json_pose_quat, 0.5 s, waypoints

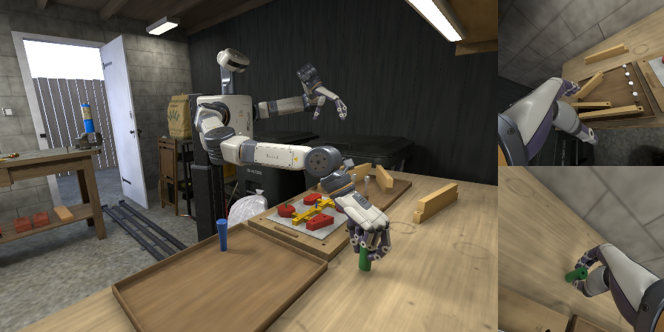R 708 -559 56, 0 0 -100, 95 -31 0, 17, tips 15 30 124, 24 63 125, 6 61 125, -10 40 59, -21 40 54. L 528 46 314, 0 0 -100, -100 0 0, 96, tips 15 12 123, 21 -106 124, 4 -106 125, -13 -107 122, -28 -104 102. Base. Camera 695 -1107 384, -43 87 -24, 90 44 -4
{"right": {"position": [0.708, -0.559, 0.056], "rotation": [0.000, -0.810, -0.586, 0.003], "gripper": 0.017, "thumb": [0.015, 0.030, 0.124], "index": [0.024, 0.063, 0.125], "middle": [0.006, 0.061, 0.125], "ring": [-0.010, 0.040, 0.059], "little": [-0.021, 0.040, 0.054]}, "left": {"position": [0.528, 0.046, 0.314], "rotation": [0.000, 0.707, -0.707, 0.000], "gripper": 0.096, "thumb": [0.015, 0.012, 0.123], "index": [0.021, -0.106, 0.124], "middle": [0.004, -0.106, 0.125], "ring": [-0.013, -0.107, 0.122], "little": [-0.028, -0.104, 0.102]}, "base": [0.000, 0.000, 0.000]}

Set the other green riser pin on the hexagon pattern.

{"right": {"position": [0.644, -0.515, 0.106], "rotation": [-0.003, -0.694, -0.720, 0.002], "gripper": 0.002, "thumb": [0.016, 0.046, 0.119], "index": [0.023, 0.056, 0.123], "middle": [0.006, 0.054, 0.122], "ring": [-0.010, 0.042, 0.057], "little": [-0.021, 0.041, 0.052]}}
